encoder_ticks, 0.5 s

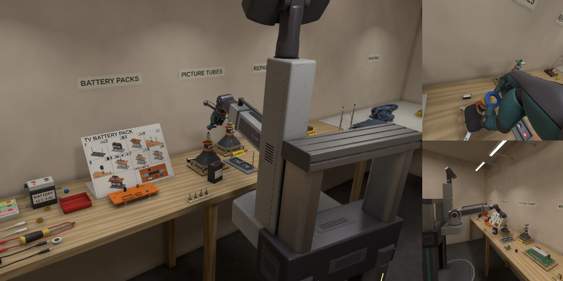R joints -1 101 65 -6 -59 43, 726 24 1056, 21 31 -93, 84 -55 0, 12, tips 18 26 104, 17 72 105, 7 33 72, -8 29 65, -17 31 58. Torso joints 630. Base. Camera -748 727 1603, 84 -41 -35, -43 -90 2
2036,3198,65,1978,1374,2534,12,18,26,104,17,72,105,7,33,72,-8,29,65,-17,31,58,630,0,0,2048

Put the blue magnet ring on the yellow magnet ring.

2138,3158,110,2234,1390,2151,0,17,32,102,18,66,103,7,33,72,-8,29,64,-16,31,59,630,0,0,2048
